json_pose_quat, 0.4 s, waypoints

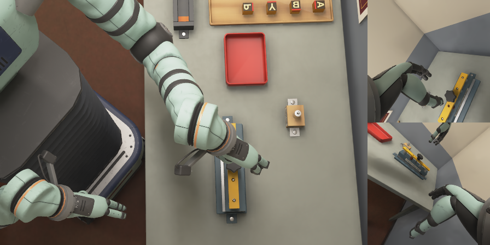R 333 -42 144, -1 0 -100, 91 42 0, 81, tips 13 -10 103, 18 89 104, 3 90 105. L 501 200 204, 0 0 -100, -94 -35 0, 55, tips 13 -6 105, 20 -73 106, 5 -74 105. Base. Camera 492 39 1223, -12 15 -98, 78 63 0
{"right": {"position": [0.333, -0.042, 0.144], "rotation": [0.003, -0.536, -0.844, 0.001], "gripper": 0.081, "thumb": [0.013, -0.010, 0.103], "index": [0.018, 0.089, 0.104], "middle": [0.003, 0.090, 0.105]}, "left": {"position": [0.501, 0.200, 0.204], "rotation": [0.001, 0.822, -0.570, -0.001], "gripper": 0.055, "thumb": [0.013, -0.006, 0.105], "index": [0.020, -0.073, 0.106], "middle": [0.005, -0.074, 0.105]}, "base": [0.000, 0.000, 0.000]}

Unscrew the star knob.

{"right": {"position": [0.330, -0.041, 0.145], "rotation": [-0.001, -0.536, -0.844, 0.000]}, "left": {"position": [0.498, 0.200, 0.197], "rotation": [0.001, 0.804, -0.595, 0.001], "gripper": 0.053, "thumb": [0.013, -0.008, 0.105], "index": [0.020, -0.071, 0.106], "middle": [0.005, -0.071, 0.105]}, "base": [0.000, 0.000, -0.001]}
